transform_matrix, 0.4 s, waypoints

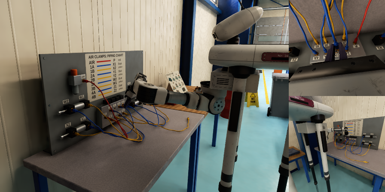R 812 -42 1038, 48 7 -87, -12 99 1, 14. Base. Camera 63 1070 1443, 46 -85 -24, -88 -48 1
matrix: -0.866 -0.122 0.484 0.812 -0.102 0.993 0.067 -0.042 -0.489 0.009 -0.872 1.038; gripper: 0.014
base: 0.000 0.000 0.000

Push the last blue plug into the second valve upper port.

matrix: -0.873 0.005 0.488 0.860 0.008 1.000 0.004 -0.048 -0.488 0.008 -0.873 1.009; gripper: 0.000
base: 0.000 0.001 0.000
